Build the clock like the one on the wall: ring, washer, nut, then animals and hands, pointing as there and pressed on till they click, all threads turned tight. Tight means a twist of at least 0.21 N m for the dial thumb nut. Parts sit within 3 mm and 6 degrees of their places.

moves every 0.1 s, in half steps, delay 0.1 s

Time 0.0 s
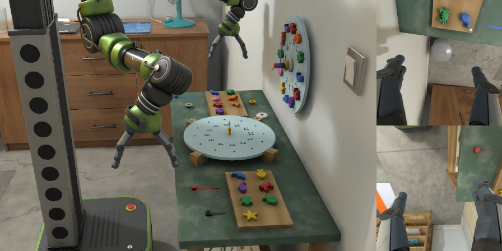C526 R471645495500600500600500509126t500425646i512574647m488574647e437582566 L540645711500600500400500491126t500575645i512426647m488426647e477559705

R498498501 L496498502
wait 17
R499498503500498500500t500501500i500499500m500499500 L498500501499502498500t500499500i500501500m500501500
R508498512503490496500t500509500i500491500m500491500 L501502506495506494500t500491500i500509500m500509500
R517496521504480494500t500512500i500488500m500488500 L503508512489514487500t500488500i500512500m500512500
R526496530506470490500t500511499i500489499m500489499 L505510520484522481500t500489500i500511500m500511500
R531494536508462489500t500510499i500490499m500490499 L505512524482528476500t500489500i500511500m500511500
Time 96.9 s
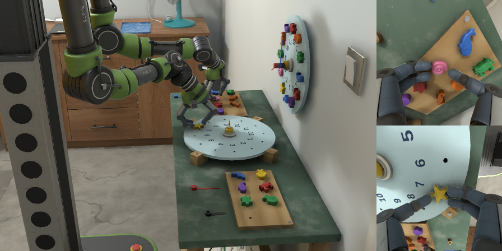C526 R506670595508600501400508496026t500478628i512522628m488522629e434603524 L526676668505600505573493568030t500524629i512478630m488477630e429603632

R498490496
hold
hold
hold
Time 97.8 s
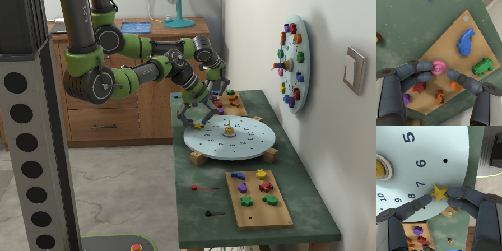C526 R506669594507600500400507496026t500479629i512521630m488522631e434603524 L526676668505600505573493568023t500520629i512481630m488481630e429603631

R500484496500502500500t500494500i500505500m500505500 Lt500495500i500504500m500504500
R503472490t500495500 Lt500499500i500500501m500502500
R510468469500504500500i500503501 Lt500497498i500502499m500502499
R518472439500508500500t500498500 Lt500494496i500504498m500504498
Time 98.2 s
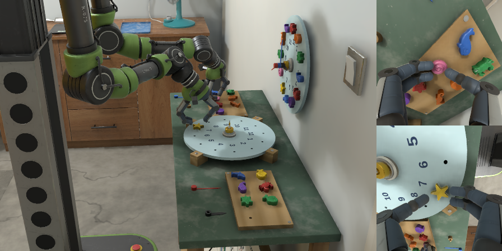C526 R506666593507600500400507496036t500473629i512526630m488526631e434603524 L526675668505600505573493568019t500518630i512482631m488482631e429603631

R528478410500512500500 Lt500491495i500506497m500506497
R533484392500514500500 Lt500491495
R536488382500514500500 Li500507497m500507497
R538492378500514500500 L498498500
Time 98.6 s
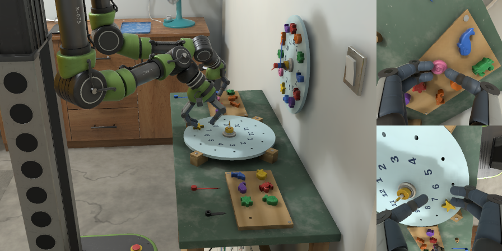C526 R511663578507600500400507503038t500472629i512527631m488527631e430603518 L526676668505600505573493568019t500518630i512482631m488482631e429603631

R538494376500516498500 L498496500
R538496376498516498500 L498492500
R540498376498516498500 L498484498
R540500376498516500500 L498472496
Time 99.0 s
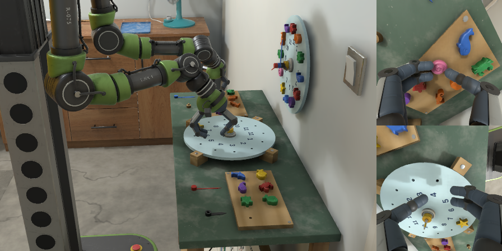C526 R518662557507600500401507512038t500472629i512527631m488527631e423603515 L526675668505600505573493568019t500518630i512482631m488482631e429603631

R540502376498516500500 L497460482
R538504376498514500500 L494450464
R538506378498514498500 L488452435
R536508382498514498500 L482456409
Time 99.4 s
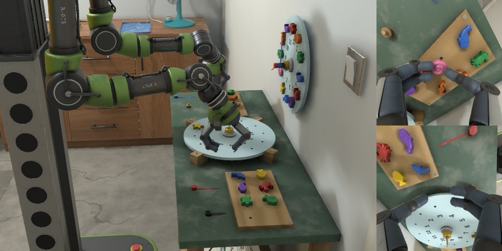C526 R526662536506600499402506521038t500472629i512527631m488527631e421603517 L526668664505600505573493568019t500518630i512482631m488482631e427603631

R533510390498514498500 L479464388
R530512402498512500500 L478472376
R525516419500510500500 L478480372
R520518435500508500500 L478488370
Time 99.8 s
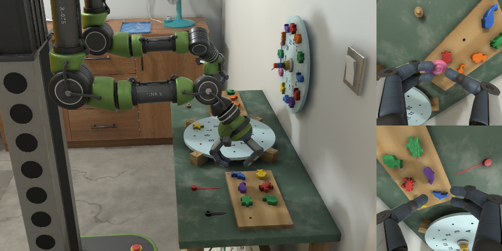C526 R531664517506600498404507529038t500472629i512527631m488527631e424603520 L523662645505600505573493568019t500518630i512482631m488482631e421603630

R513520457500506498500 L478492372
R506520474 L478496376
R503514488498502498500 L479498384
L481502397
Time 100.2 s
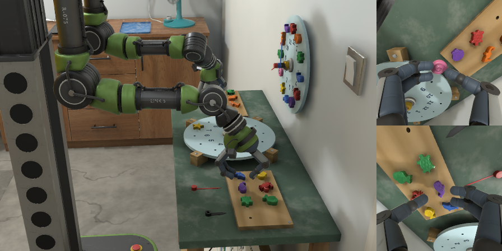C526 R534668510507600498405507532038t500472629i512527631m488527631e428603520 L519661623505600505573492568019t500518630i512482631m488482631e420603631

L484504413
L487508429
L491512449
L494514468
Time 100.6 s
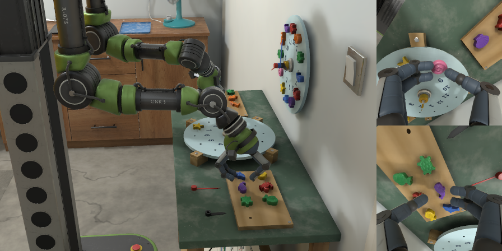C526 R534669509507600498406507532038t500472629i512527631m488527631e428603520 L517662608505600505573493568019t500518630i512482631m488482631e423603631

L497510486
hold
L498502500
hold
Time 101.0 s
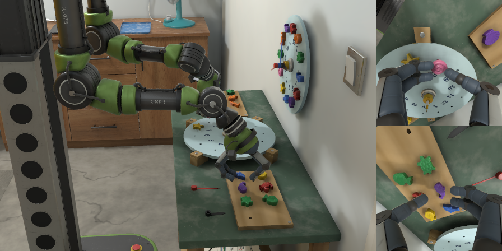C526 R534669509507600498406507532038t500472629i512527631m488527631e428603520 L517664605505600505573493568019t500518630i512482631m488482631e424603630

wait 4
R498498502 L498500502
hold
hold
R500510504t500505500i500495500m500495500 L496508502500496500500
R500522506 L494518502500494500500
R500530506t500505500i500495500m500495500 L496520502
R500530504t500501500i500499500m500499500 L498514502
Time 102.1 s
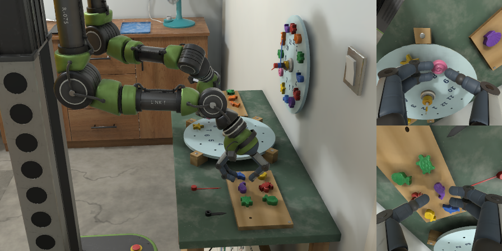C526 R534670510507600498406508532032t500475629i512524631m488524631e428603520 L516665605505600505572493569019t500518630i512482631m488482631e425603630

R498524502t500504498i500497499m500497499 L498510500
R498518500t500502499i500498499m500499499 L498510500
R498510500t500504499i500496499m500497499 L498510500
R498504500500500500500t500499501i500500501m500501500 L498508500
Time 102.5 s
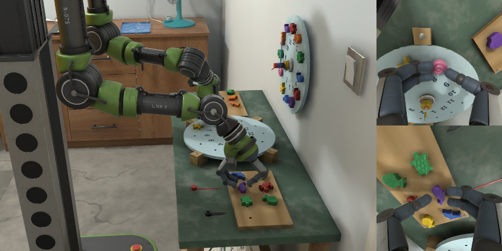C526 R534675510507600498406507532025t500479628i512521630m488521630e429603520 L516668605505600505571493570019t500518630i512482631m488482631e425603630

Rt500502500i500498500m500498500
Rt500499501i500501500m500500501
hold
Ri500501500
hold
Rt500504500i500496500m500496500 L498500502
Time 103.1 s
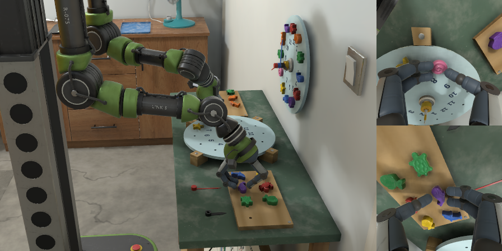C526 R534676510507600498406507532024t500479629i512520630m488520631e429603520 L516669605505600505571493570019t500518630i512482631m488482631e425603630

Rt500505500i500495500m500495500 L498504502
Rt500505500m500495500 L498510502500498498500
Rt500505500i500495500m500495500 L498518500
Rt500505500i500495500m500495500 L498526500
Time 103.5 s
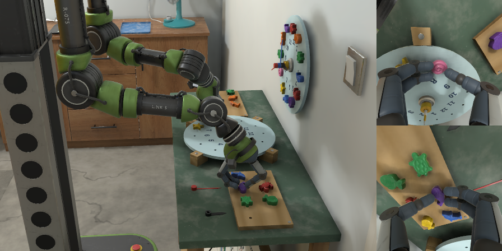C526 R534676510507600498406507532015t500484629i512516630m488515631e429603520 L516669605505600505571493570019t500518630i512482630m488482630e425603630

Rt500505500i500495500m500495500 L498532502
Rt500499500i500495500m500499500 L496536502
Rt500502499i500499500m500498499 L496536502
Rt500506496i500498498m500497497 L496532502
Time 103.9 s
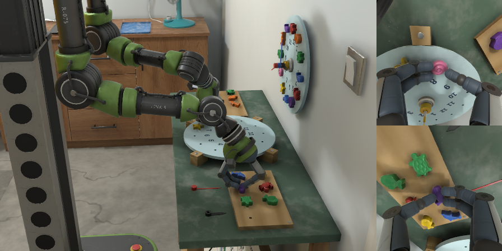C526 R534675510507600498406508532009t500485630i512511631m488512631e429603520 L516670605506600505570492571019t500518628i512482630m488482630e425603630

Rt500508495i500497497m500496497 L496522502
Rt500507496m500496498 L496510502
Rm500495498 L496500502
Rt500507496i500495498 L496494502
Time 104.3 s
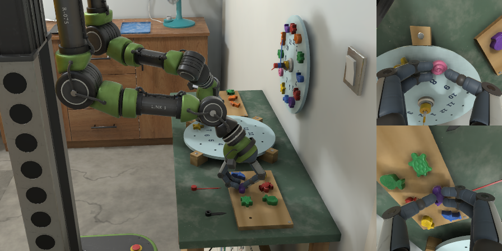C526 R534676510507600498406507532009t500486629i512512630m488513630e429603520 L516670605505600505570493571019t500518628i512481631m488482631e425603630

Rt500508496m500494498 L496492502
R500500500500502500500t500509495i500494497m500493497 L496492500
R498500500500514500500
R498500502500528500500
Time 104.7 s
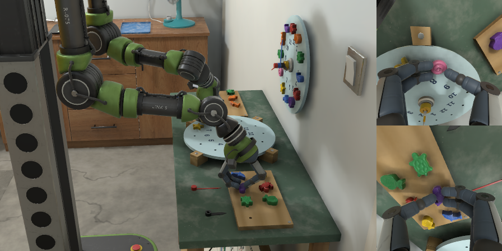C526 R534676510507600498406507533009t500486629i512512630m488513630e429603520 L516670605505600505570493571019t500518629i512481631m488482631e425604630

R498500502500540500500
R498500502500544500500
R498500502500544500500
R498500502500544500500
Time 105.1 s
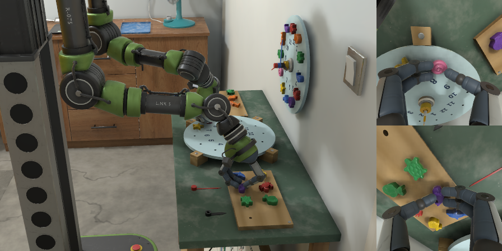C526 R534676510506600497415507553009t500486629i512512630m488513630e431603520 L516670605505600505571493571019t500518629i512482631m488482631e425603630

R498500502500544500500
R498500500498542500500
R498500500498530500500
hold
